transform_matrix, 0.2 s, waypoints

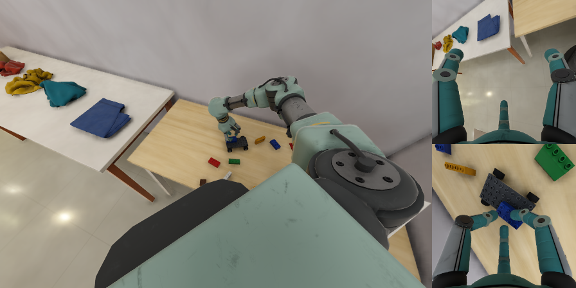R 486 -398 87, -15 -34 -93, 37 85 -37, 26, tips 0 -21 146, 19 11 147, -18 11 146. L 346 465 495, 66 -35 -66, -56 -82 -12, 142, tips 0 82 147, 71 -41 147, -71 -41 147. Base. Head -32 55. Camera 86 -37 756, 49 -30 -82, -53 -85 0
right matrix: -0.915 0.374 -0.152 0.486 0.404 0.848 -0.343 -0.398 0.001 -0.375 -0.927 0.087; gripper: 0.026; thumb: 0.000 -0.021 0.146; index: 0.019 0.011 0.147; middle: -0.018 0.011 0.146
left matrix: 0.502 -0.557 0.662 0.346 -0.448 -0.822 -0.352 0.465 0.740 -0.119 -0.662 0.495; gripper: 0.142; thumb: 0.000 0.082 0.147; index: 0.071 -0.041 0.147; middle: -0.071 -0.041 0.147
base: 0.000 0.000 0.000
head: -0.558 0.958

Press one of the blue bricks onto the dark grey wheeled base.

right gripper: 0.019; thumb: 0.000 -0.017 0.146; index: 0.015 0.009 0.147; middle: -0.014 0.009 0.146
left matrix: 0.501 -0.557 0.662 0.347 -0.448 -0.822 -0.352 0.465 0.740 -0.120 -0.662 0.495
